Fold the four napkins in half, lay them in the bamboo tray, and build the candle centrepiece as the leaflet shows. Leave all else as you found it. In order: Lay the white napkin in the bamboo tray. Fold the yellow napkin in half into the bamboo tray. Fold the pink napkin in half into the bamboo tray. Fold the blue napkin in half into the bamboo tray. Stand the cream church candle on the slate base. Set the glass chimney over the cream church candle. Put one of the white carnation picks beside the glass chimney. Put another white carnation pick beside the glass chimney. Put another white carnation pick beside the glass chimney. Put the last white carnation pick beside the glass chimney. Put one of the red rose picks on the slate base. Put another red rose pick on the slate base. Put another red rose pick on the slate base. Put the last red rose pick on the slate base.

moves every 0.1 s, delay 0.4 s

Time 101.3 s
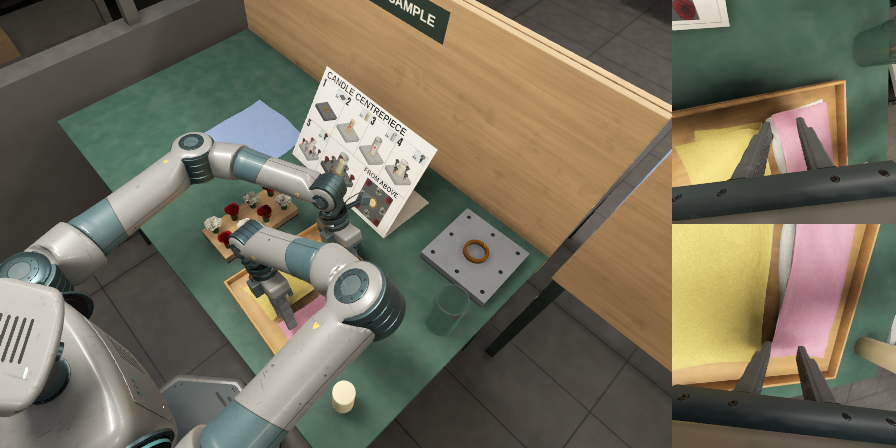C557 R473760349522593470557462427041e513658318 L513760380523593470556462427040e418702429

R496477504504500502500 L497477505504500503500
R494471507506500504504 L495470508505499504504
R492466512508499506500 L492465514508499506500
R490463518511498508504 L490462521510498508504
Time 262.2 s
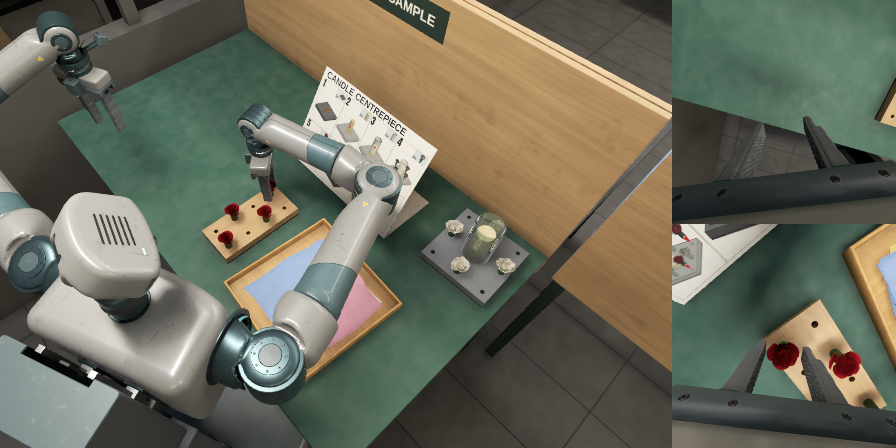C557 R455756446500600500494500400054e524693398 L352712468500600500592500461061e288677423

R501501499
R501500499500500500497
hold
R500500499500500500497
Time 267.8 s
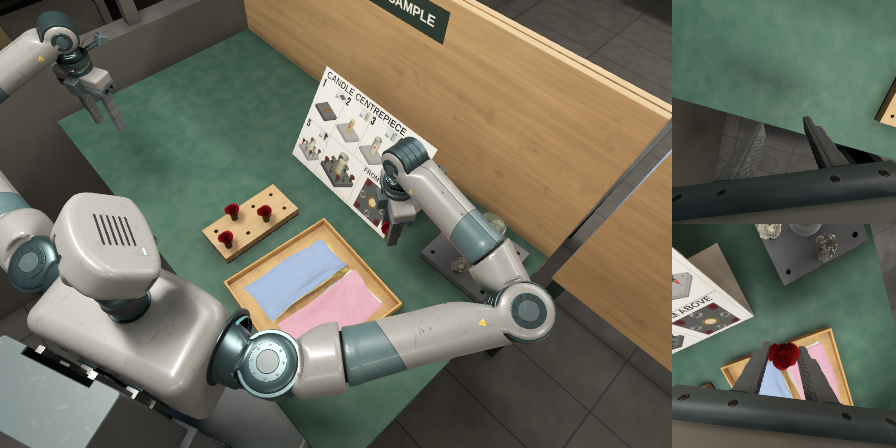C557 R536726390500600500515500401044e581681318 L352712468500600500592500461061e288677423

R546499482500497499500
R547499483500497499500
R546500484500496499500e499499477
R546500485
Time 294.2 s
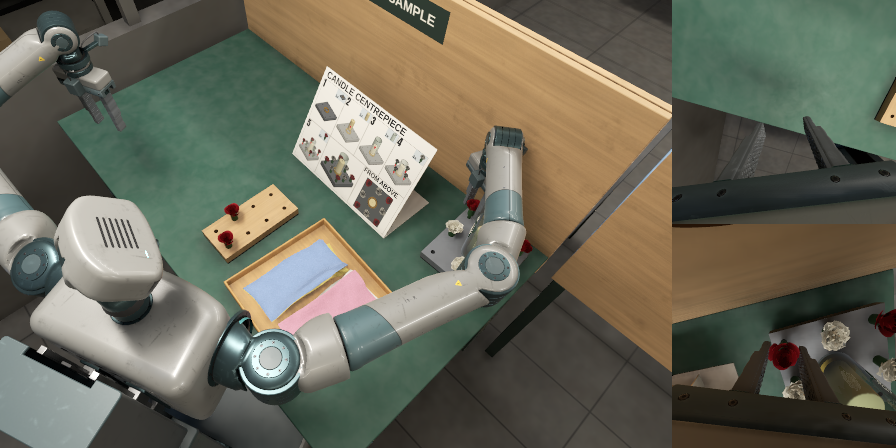C557 R598752426500600500534500406044e574690345 L353712468500600500592500461061e288678423

R500507499
R499506500
R499505500
R499504500
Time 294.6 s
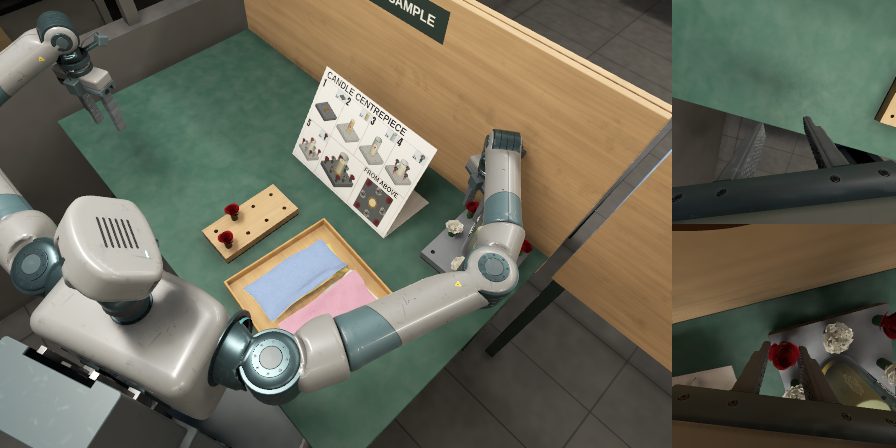C557 R598754426500600500534500406044e574692345 L353712468500600500592500461061e288678423

R500500499
hold
hold
hold
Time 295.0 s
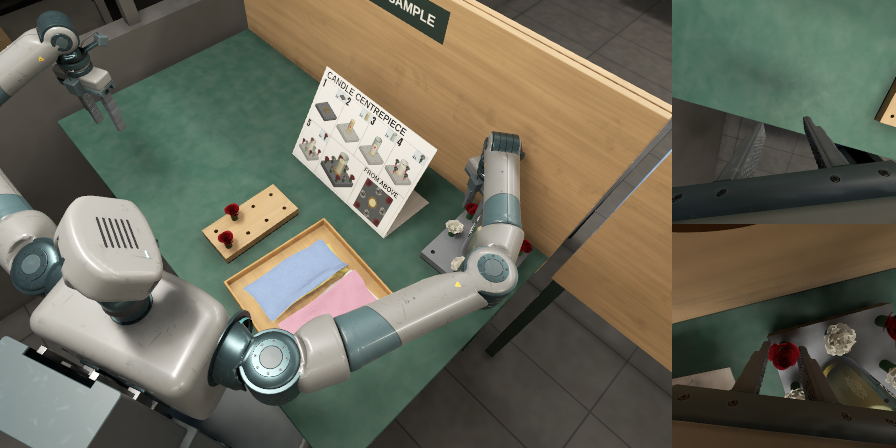C557 R598756426500600500534500406044e574693345 L352712468500600500592500461061e288678423

hold
hold
R499500500500500500517
hold
hold
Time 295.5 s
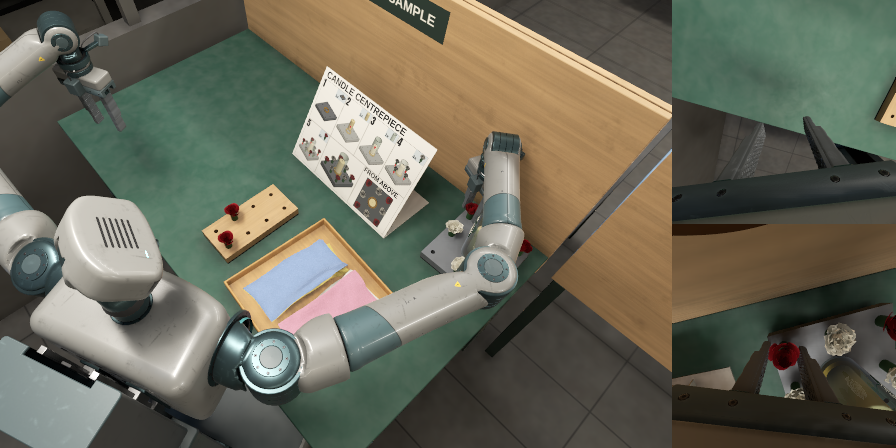C557 R598756426500600500534500406044e574693345 L353712468500600500592500461061e288678423

hold
hold
hold
R500493499
R500485499
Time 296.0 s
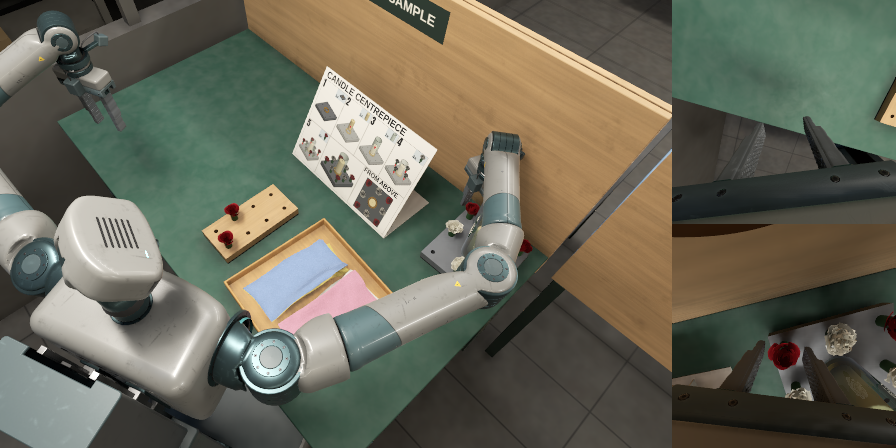C557 R598756426500600500534500406061e574693345 L353712468500600500592500461061e288678423

R500473499
R499465499
R499458499
R499453499
R496453497
R489456495
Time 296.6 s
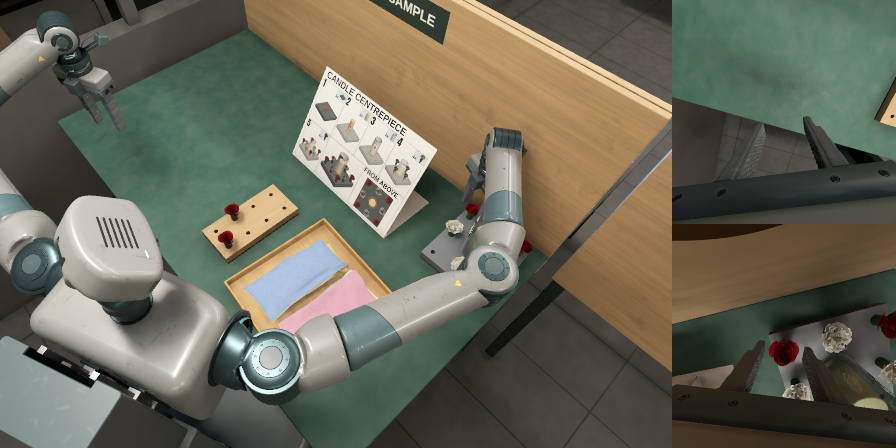C557 R598752426500600500534500406061e574691345 L353712468500600500592500461061e288678423

R475462489500501500500
R462468483500502500500
R454479478
R451489477500503500500
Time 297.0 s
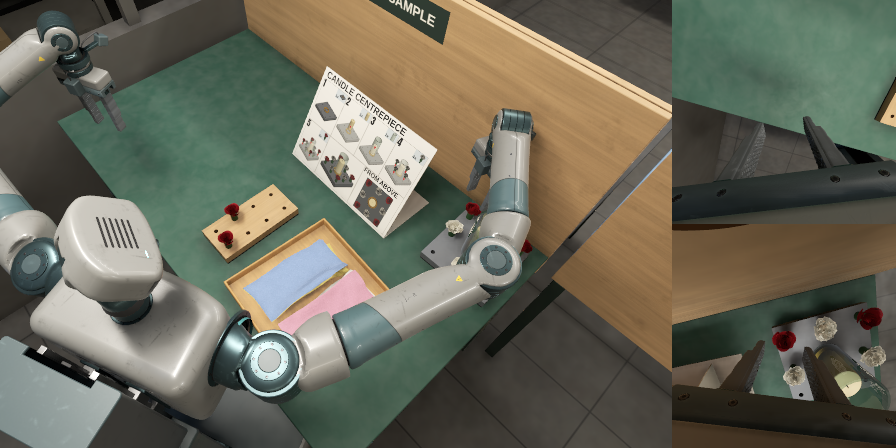C557 R598737426500600500534500406061e573684346 L353712468500600500592500461061e288678423

R450498475499503501500
R449501475499504501500
R448501475499504501500
R447501476500504501500
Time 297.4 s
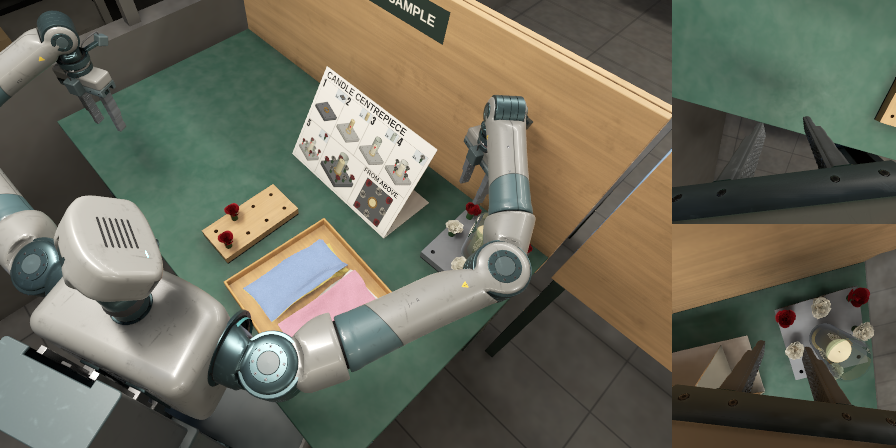C557 R587725422501600501533501405061e575679340 L353712468500600500592500461061e288678423

R447502479500504501500e503499489
R448502483500504501500e501497495
R448502487499504501500
R446503491499505502500
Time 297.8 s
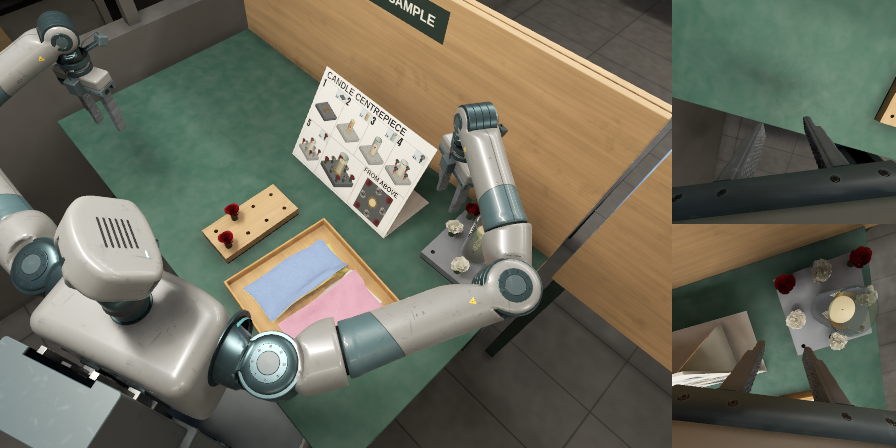C557 R571724414501600500529500404061e578680333 L353712468500600500592500461061e288678423

R445504495499505501500
R444504497500505501500
R444505499500504501500
R444505501500504501500
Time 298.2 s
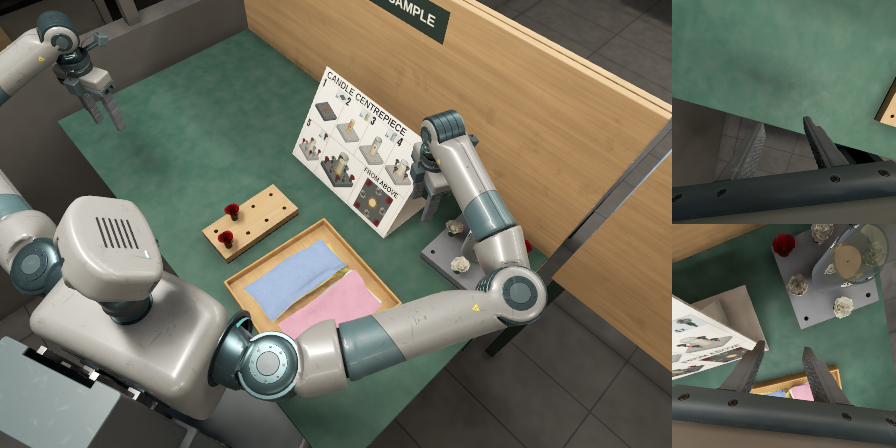C557 R551724408501600500524500403061e578679331 L352712468500600500592500461061e288678423

R443506503500504501500e488493530
R443506504500504501500
R443505504500505501500
R443505504500505501500
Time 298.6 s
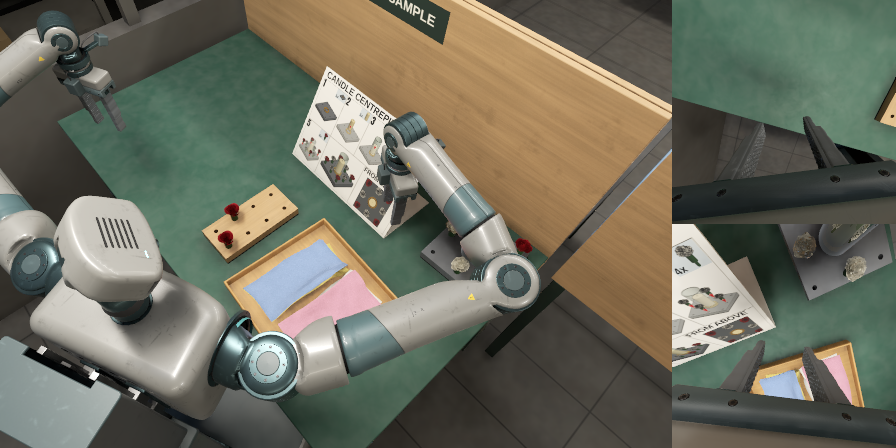C557 R532725407501600500518500402061e575679339 L352712468500600500592500461061e288678423

R444505504500504501500
R445505504500504500500
R444505503500504500500
R444505502e472493539
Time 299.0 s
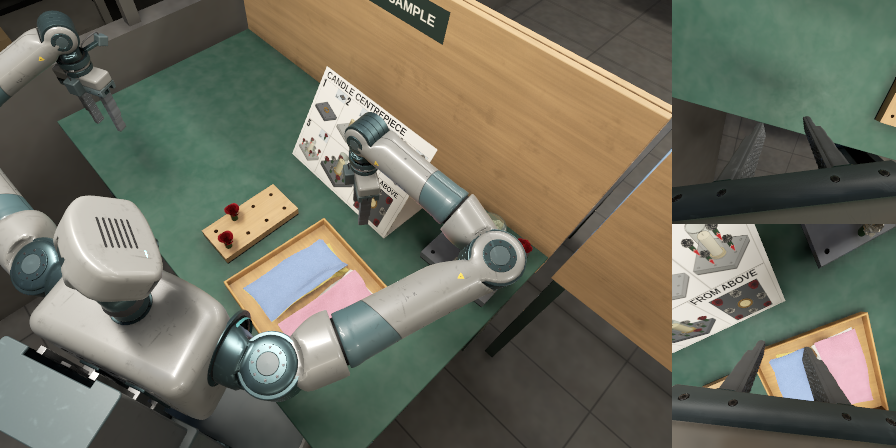C557 R515727408501600500513500401061e571677347 L352712468500600500592500461061e288678423

R444505502500503501500e470492538
R444504502500503501500
R443504502500503501500
R443505502501503501500
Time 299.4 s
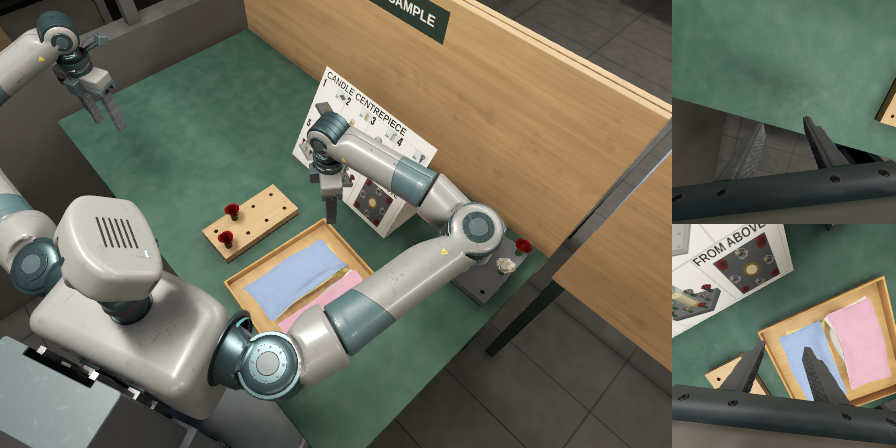C557 R494729410501600500508500400061e561675364 L352712468500600500592500461061e288678423

R444506503501503501500
R446506505500503500500
R447507508500503500500
R448508511500503501500
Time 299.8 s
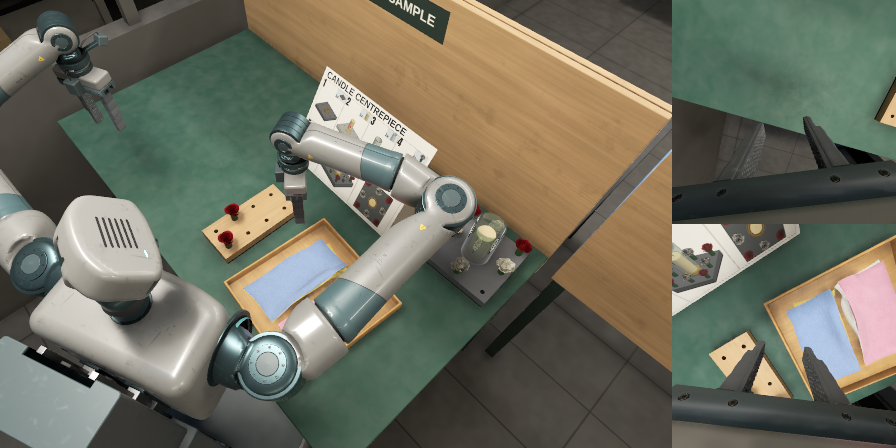C557 R477730411501600500505500400061e552672374 L352712468500600500592500461061e288678423

R448509515501503501500e455499529
R449511519501503501500
R449514523501503500500
R451518525500503500500
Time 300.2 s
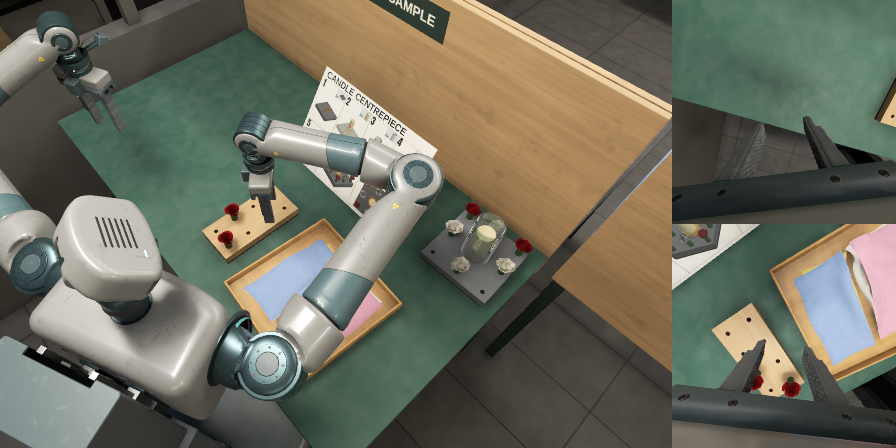C557 R458732413501600500501500400061e538671387 L352712468500600500592500461061e288678423

R463521520
R478523512501502501500
R491523504
R498521501
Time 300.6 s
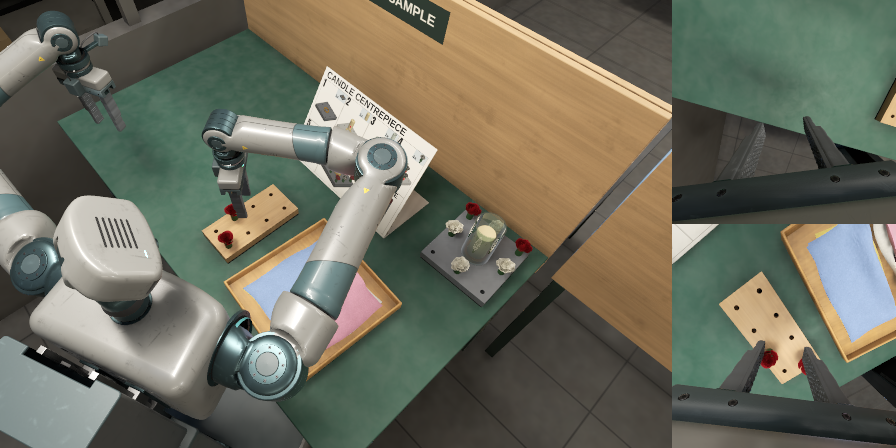C557 R441735419500600500497500400061e522672397 L352712468500600500592500461061e288678423

R500514499
hold
hold
hold
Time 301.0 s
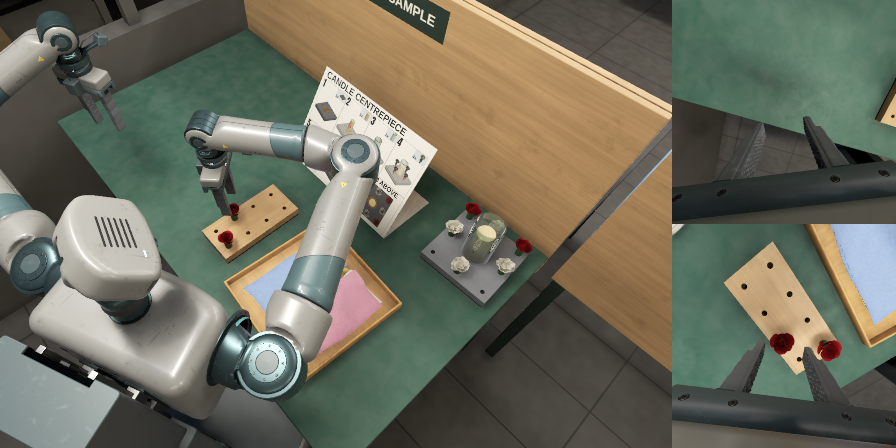C557 R431743425500600500495500400061e512677402 L352712468500600500592500461061e288678423

hold
hold
hold
hold
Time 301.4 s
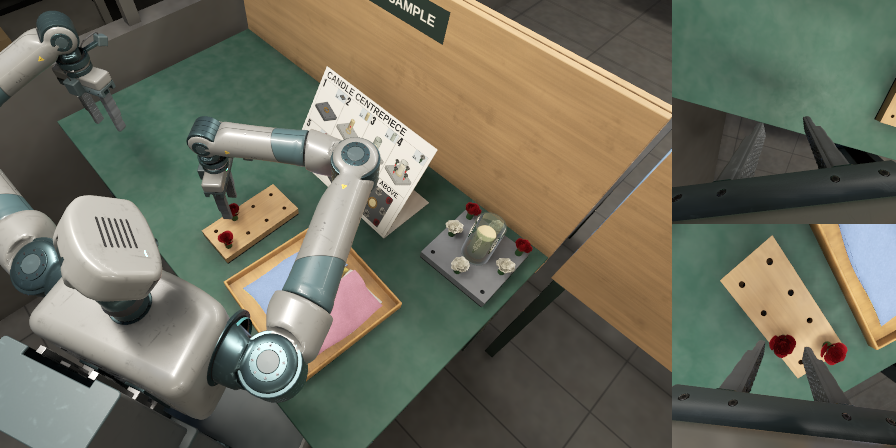C557 R431746425500600500495500400061e512678402 L352712468500600500592500461061e288678423

R501501498
hold
hold
R501500499
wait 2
R500503500
R500507500
R500513500
R500517500
R500519500500500500500
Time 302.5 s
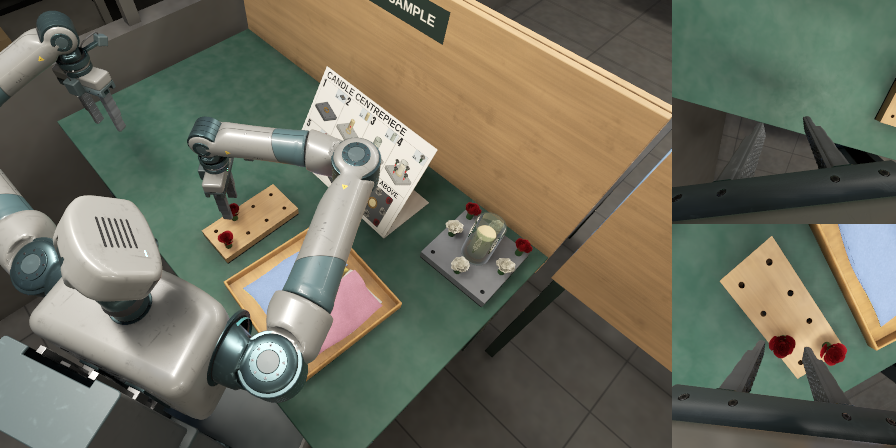C557 R431746425500600500495500400061e513678402 L352712468500600500592500461061e288678423

R500519499
R501517499
R501513499
R501508499
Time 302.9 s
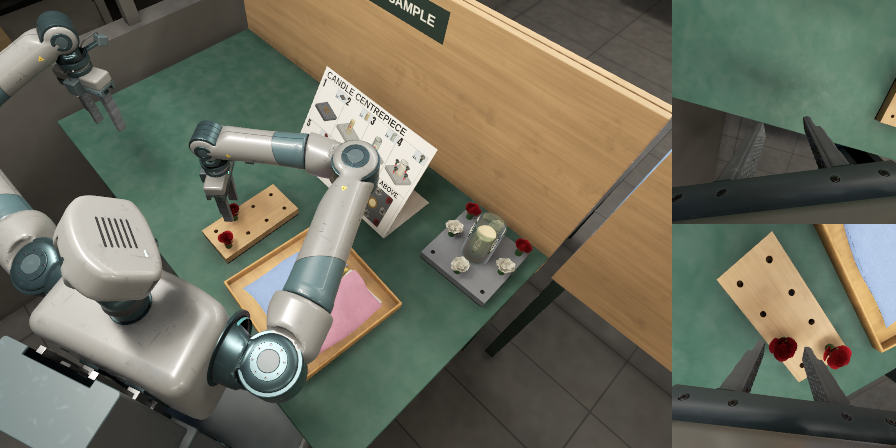C557 R431751425500600500495500400061e512682402 L352712468500600500592500461061e288678423

hold
hold
hold
R500501499500500500497
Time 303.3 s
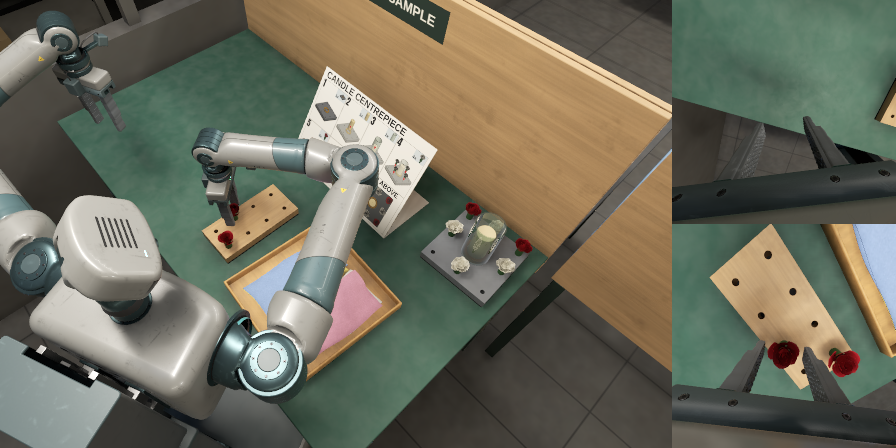C557 R431755425500600500495500400061e512684403 L352712468500600500592500461061e288678423

hold
R500500499500500500497
hold
R501500499500500500497
hold
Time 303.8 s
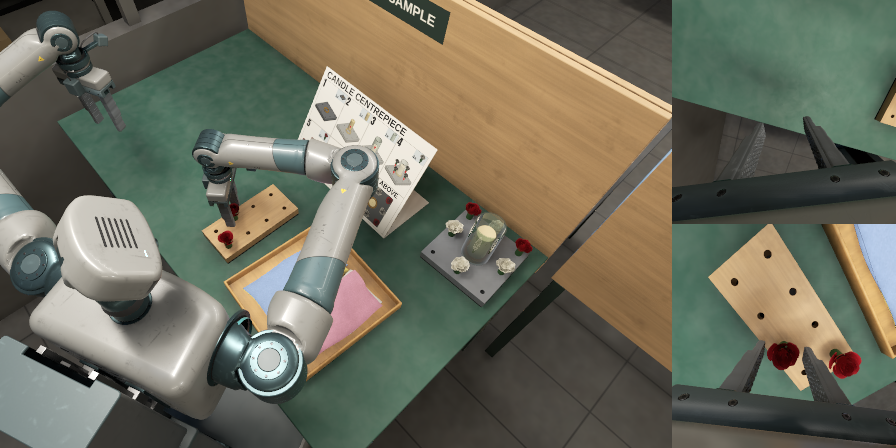C557 R431756425500600500495500400058e512685403 L352712468500600500592500461061e288678423

R501501499500500500497
hold
R500500498500500500497
hold
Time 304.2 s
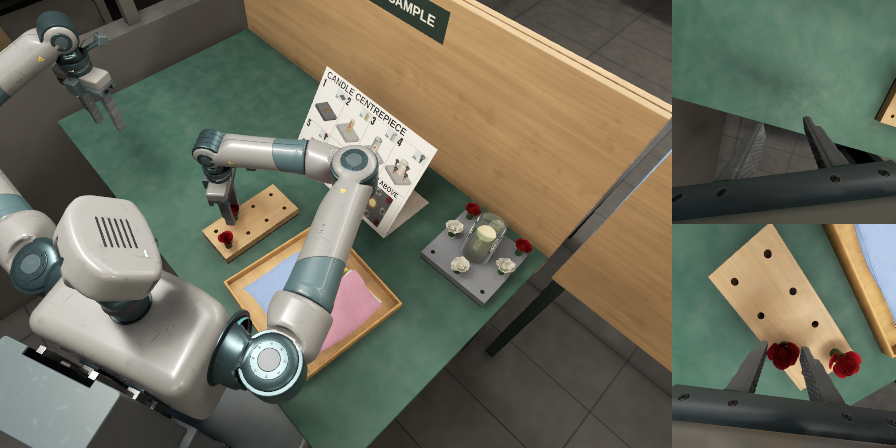C557 R431756425500600500495500400052e512685403 L352712468500600500592500461061e288678423

R500500498500500500497
hold
R500501499500500500497
hold
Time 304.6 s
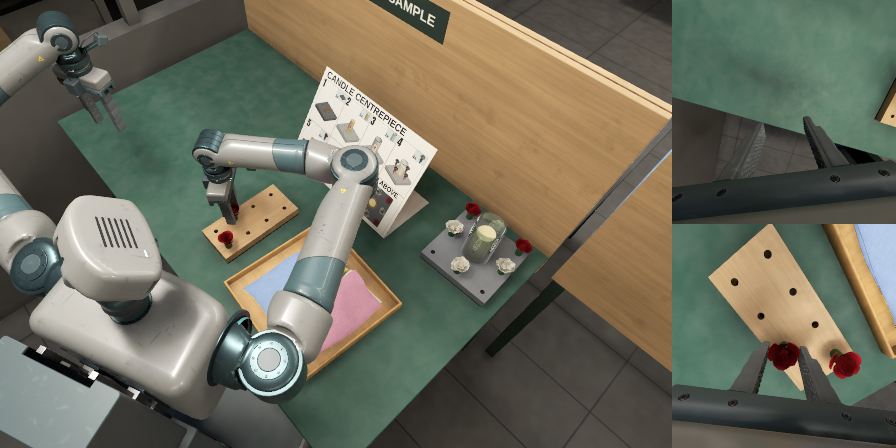C557 R431756425500600500495500400046e512685403 L352712468500600500592500461061e288678423

R500500499501500500497
R501500499501500500497
hold
R501501499500500500497
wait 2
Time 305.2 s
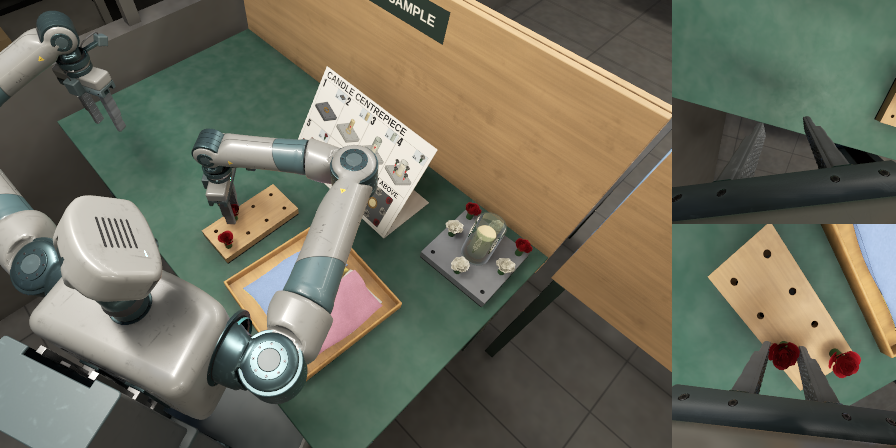C557 R431756425500600500495500400044e512685403 L352712468500600500592500461061e288678423

R500500499
hold
R500498499
R500496499
R501495499
R501494499
R501494499
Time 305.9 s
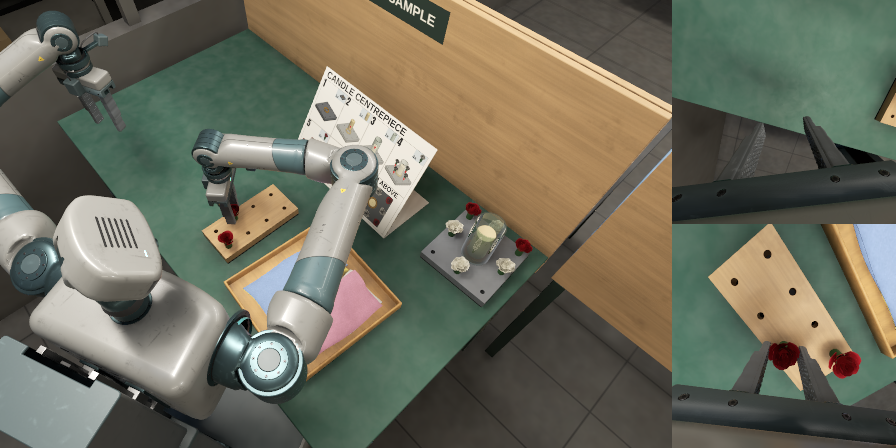C557 R431756425500600500495500400044e512685403 L352712468500600500592500461061e288678423

R500493499
R500493499
R500493499
R501493499
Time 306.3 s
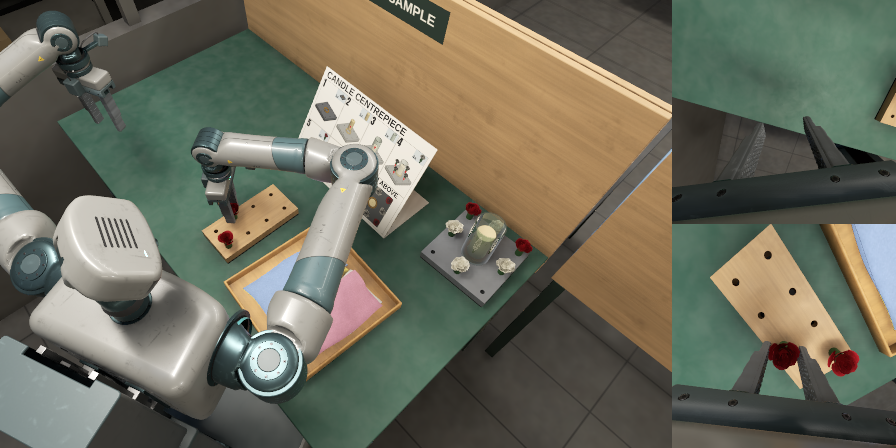C557 R431754425500600500495500400044e512683403 L352712468500600500592500461061e288678423

R501494499
R501495499
R500496499
hold
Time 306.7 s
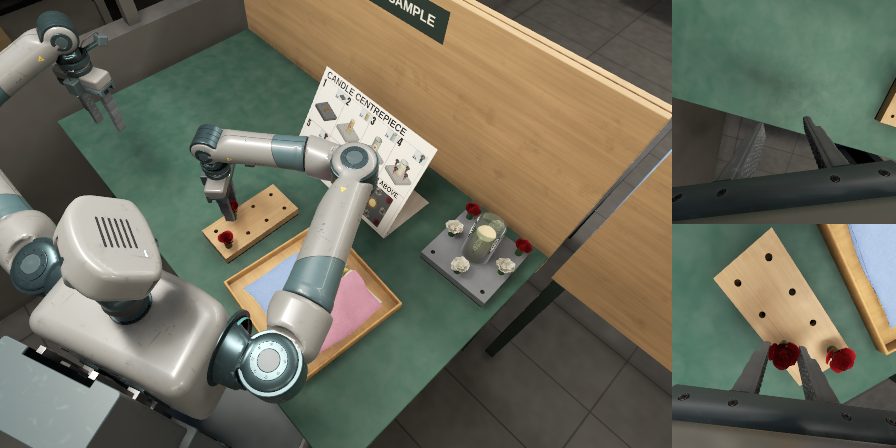C557 R431752425500600500495500400044e512682403 L352712468500600500592500461061e288678423

hold
hold
R501494498
R501488498
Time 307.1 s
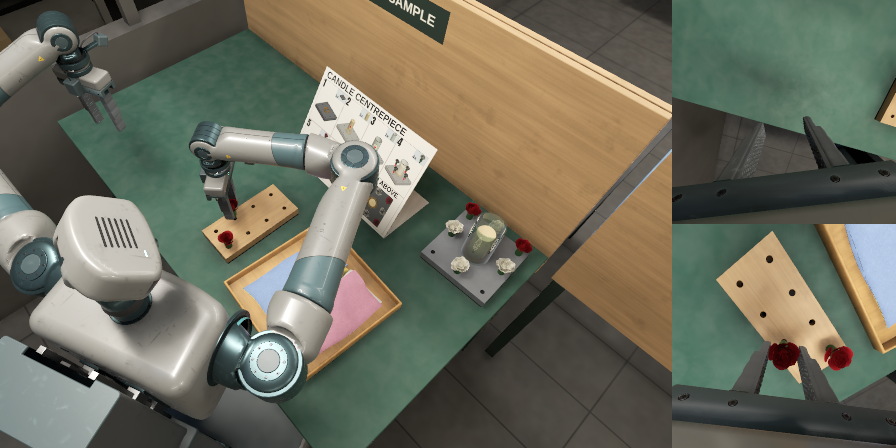C557 R431750425500600500495500400044e512681403 L352712468500600500592500461061e288678423

R501479499
R501474499
R502469497
R506468494500499500500
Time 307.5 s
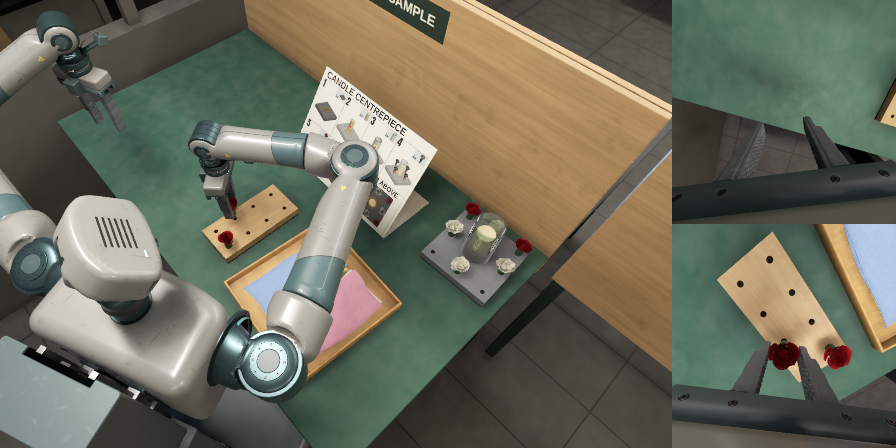C557 R431749425500600500495500400044e512681403 L352712468500600500592500461061e288678423

R516469488
R527472481500498500500
R536479477500498500500
R539485475e538490479
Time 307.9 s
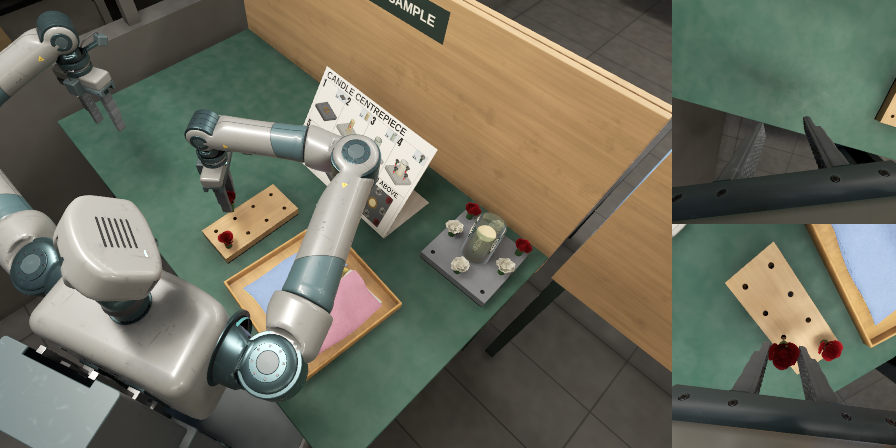C557 R431738425500600500495500400044e513674401 L352712468500600500592500461061e288678423

R539492476e538494478
R538495478e536496478
R538497480
R539498480
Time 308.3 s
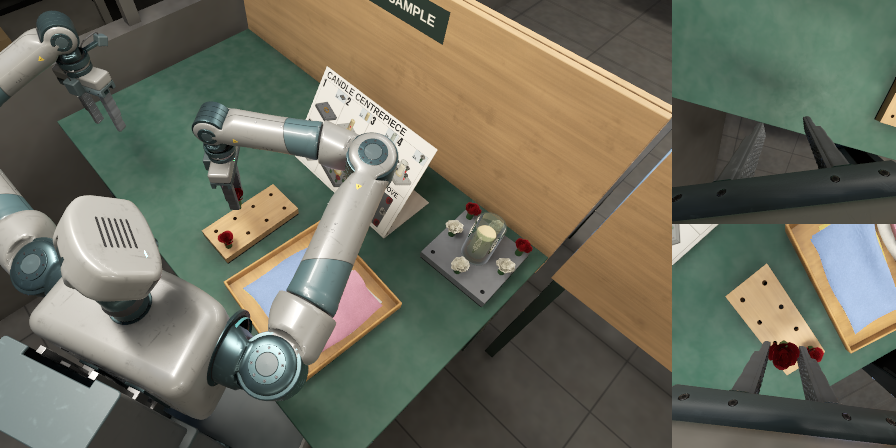C557 R440731419500600500497500400044e520670398 L352712468500600500592500461061e288678423

R541498481
R542499481500501500500
R542498482
R542499482
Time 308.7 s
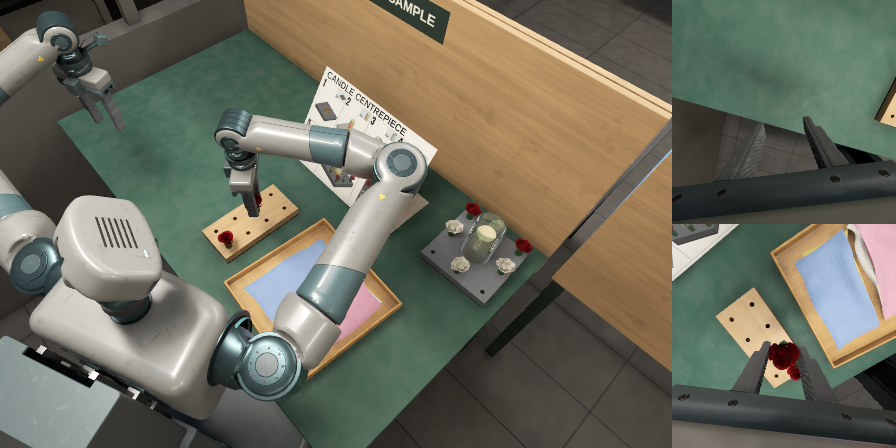C557 R454729411500600500497500400044e536668388 L352712468500600500592500461061e288678423

R543499482
R544499482499501500500e534503463
R544499483
R544499483
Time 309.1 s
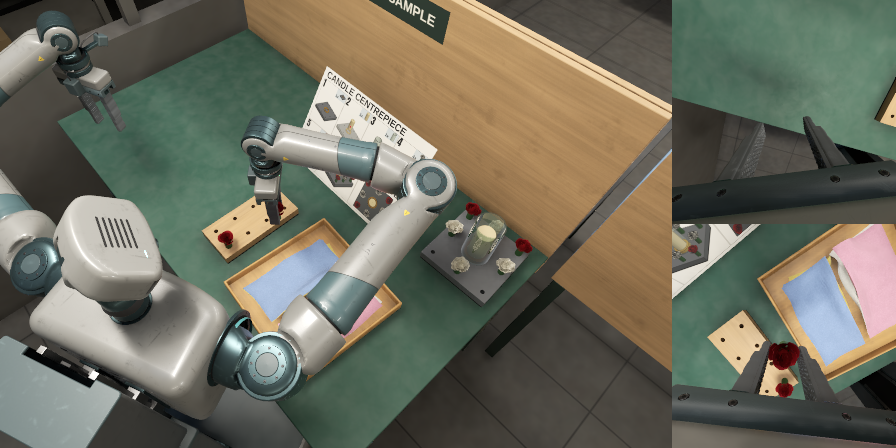C557 R469728406500600501496501400044e548670378 L352712468500600500592500461061e288678423

R544500483
R545500483500501499500
R544500484
R544500484
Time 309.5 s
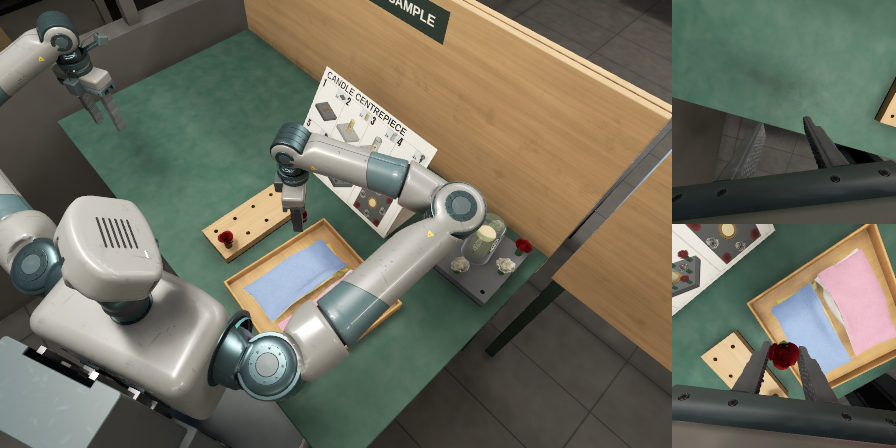C557 R482727401499600500496500400044e557671368 L352712468500600500592500461061e288678423

R543500484e522505457
R541501484
R529501488
R515501493
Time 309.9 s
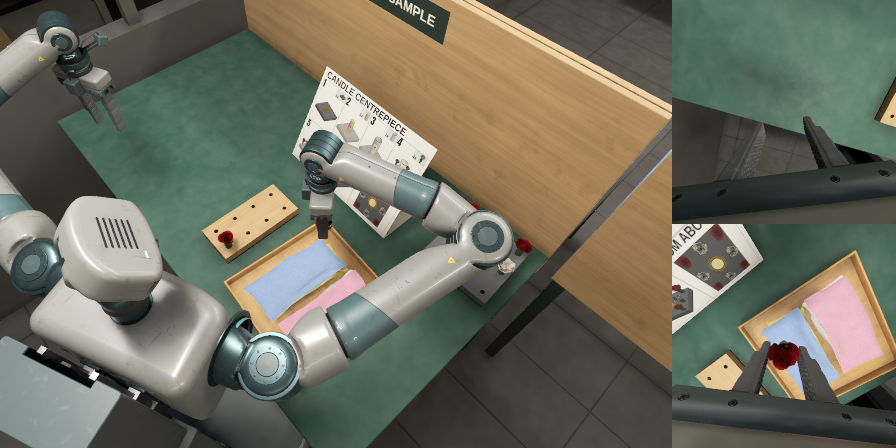C557 R497727396500600500495500400044e567674354 L352712468500600500592500461061e288678423

hold
hold
hold
hold
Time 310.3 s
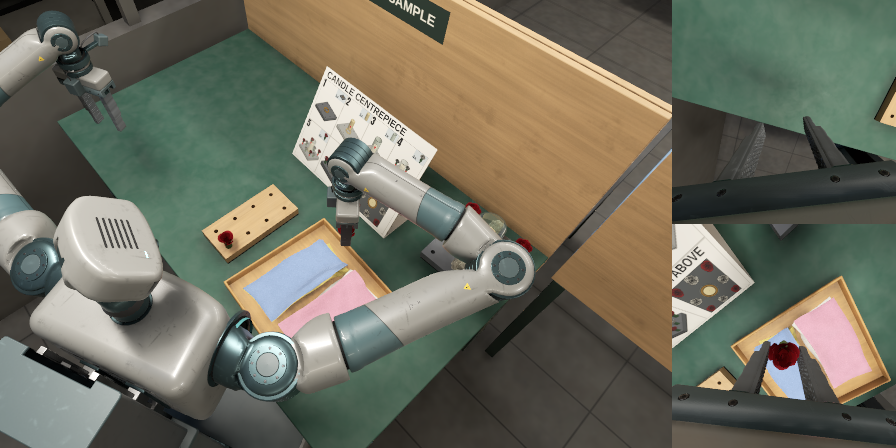C557 R509727391500600500495500400044e575676339 L353712468500600500592500461061e288678423

R514500494
R528500488
R540501483
R543501481
R543501482
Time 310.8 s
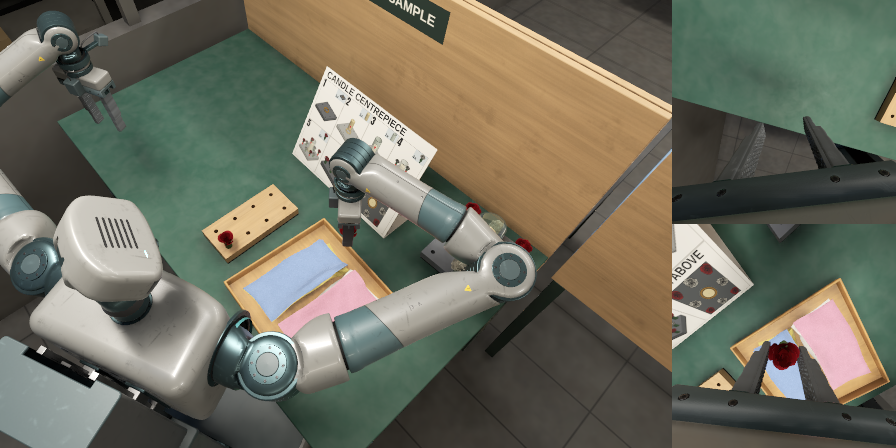C557 R510727391500600500495500400044e575676339 L352712468500600500592500461061e288678423

R543500482
R543500482
R544501482e505504459
R543501482
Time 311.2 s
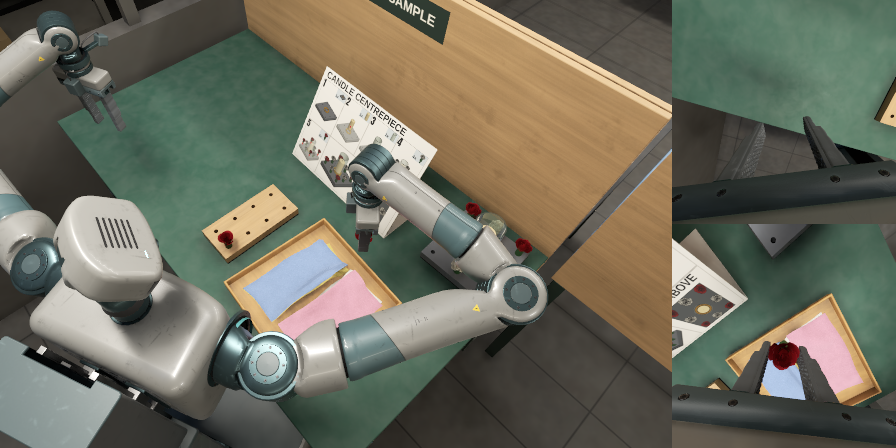C557 R522727386500600500495500400044e580680324 L353712468500600500592500461061e288678423

R543501483
R543500483
R543501483
R543501484
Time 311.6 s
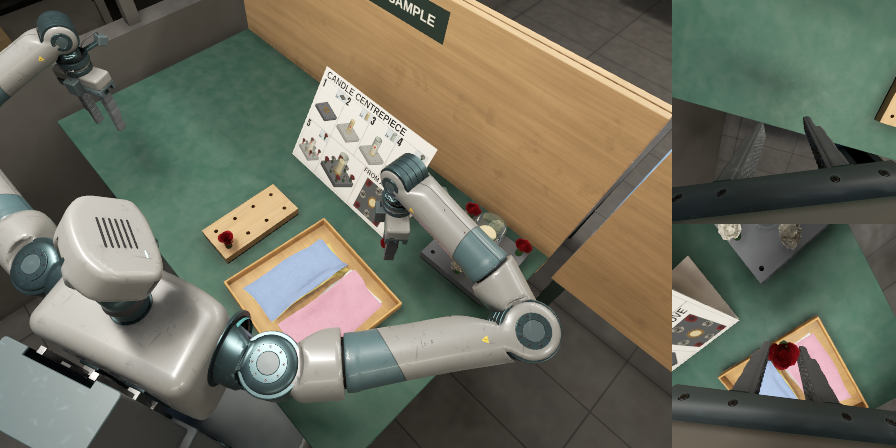C557 R535727381500600500495500400044e582682313 L353712468500600500592500461061e288678423

R543501485
R542500486
R542500487
R542500489
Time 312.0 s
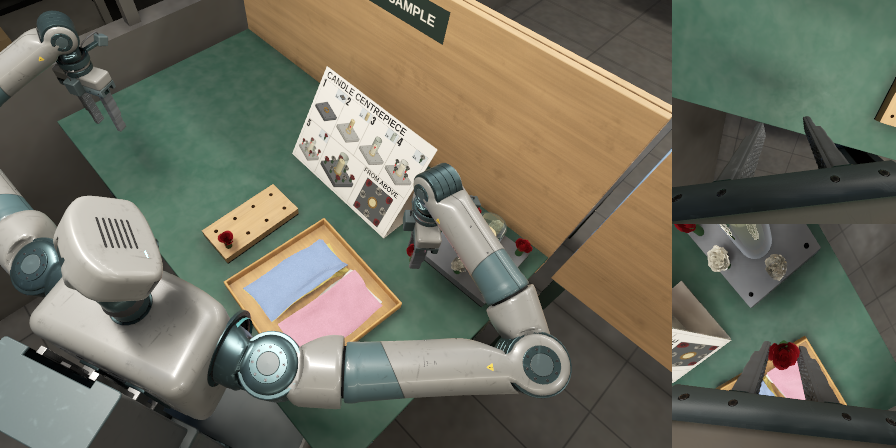C557 R550727376500600500495500400044e582684301 L353712468500600500592500461061e288678423

R542501490
R543502491
R544503492
R547506495
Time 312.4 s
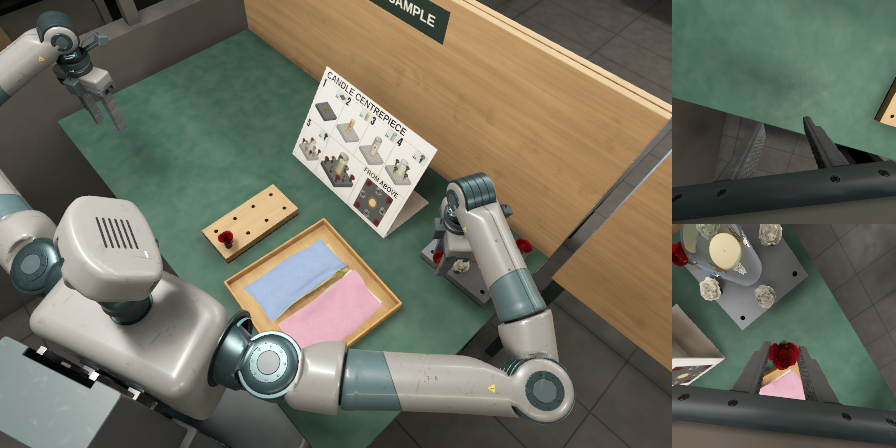C557 R566727371500600500495500400044e582686290 L353712468500600500592500461061e288678423

R548511497
R544517499
R536522499
R523525500
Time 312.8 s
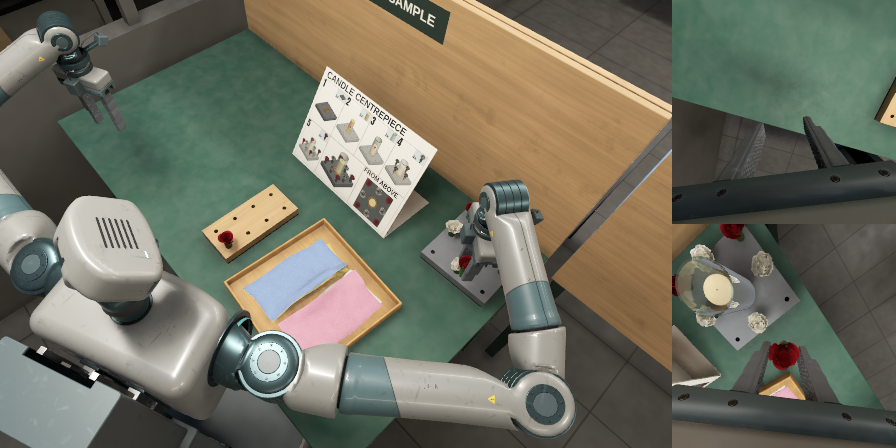C557 R579728368499600500495500400044e581687288 L353712468500600500592500461061e288678423

R511526500
R503523500e499502497
R500520499e499500496
R499512499
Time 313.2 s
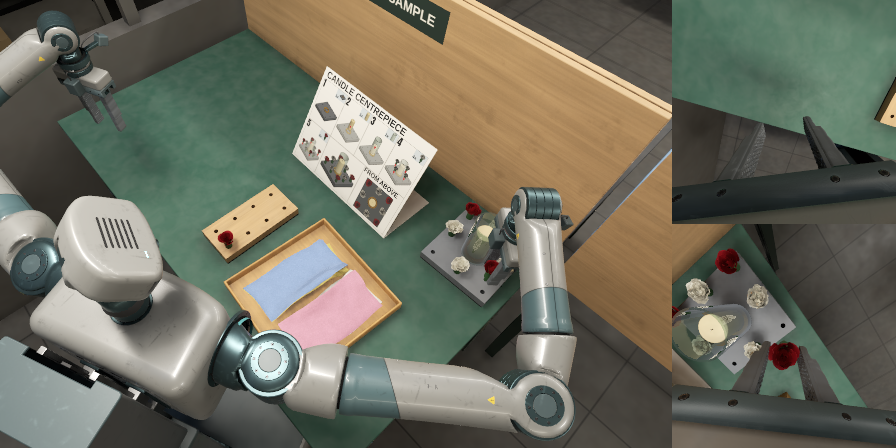C557 R596733368499600500495500400044e581689287 L353712468500600500592500461061e288678423

hold
hold
hold
hold
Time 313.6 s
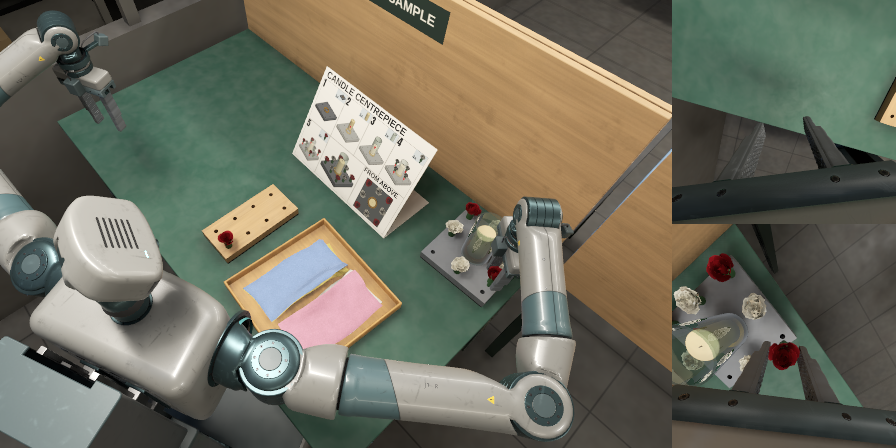C557 R597740368500600500495500400044e581690286 L353712468500600500592500461061e288678423

hold
R499501500
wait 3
R499501499
R499503500
R499505500
R499507500
